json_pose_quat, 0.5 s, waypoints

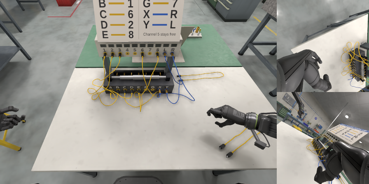R 373 -317 157, 21 46 -86, 53 69 50, 24, tips 14 15 90, 14 65 91, 6 37 62, -8 33 55, -18 32 50. L 360 439 238, 36 -92 -16, 0 -17 99, 23, tips 14 -15 91, 14 -64 92, 6 -37 62, -8 -34 55, -18 -33 50. Base. Head 0 53. Camera 126 0 676, 61 0 -80, 0 -100 0
{"right": {"position": [0.373, -0.317, 0.157], "rotation": [0.032, 0.295, 0.919, 0.260], "gripper": 0.024, "thumb": [0.014, 0.015, 0.090], "index": [0.014, 0.065, 0.091], "middle": [0.006, 0.037, 0.062], "ring": [-0.008, 0.033, 0.055], "little": [-0.018, 0.032, 0.050]}, "left": {"position": [0.360, 0.439, 0.238], "rotation": [0.633, 0.753, 0.116, 0.141], "gripper": 0.023, "thumb": [0.014, -0.015, 0.091], "index": [0.014, -0.064, 0.092], "middle": [0.006, -0.037, 0.062], "ring": [-0.008, -0.034, 0.055], "little": [-0.018, -0.033, 0.050]}, "base": [0.000, 0.000, 0.000], "head": [-0.002, 0.919]}

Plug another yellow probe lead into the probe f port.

{"right": {"position": [0.297, -0.440, 0.121], "rotation": [-0.097, 0.534, 0.812, 0.214], "thumb": [0.014, 0.014, 0.090], "little": [-0.018, 0.033, 0.049]}, "left": {"gripper": 0.024, "thumb": [0.013, -0.014, 0.091], "index": [0.014, -0.064, 0.091], "ring": [-0.009, -0.034, 0.054]}}
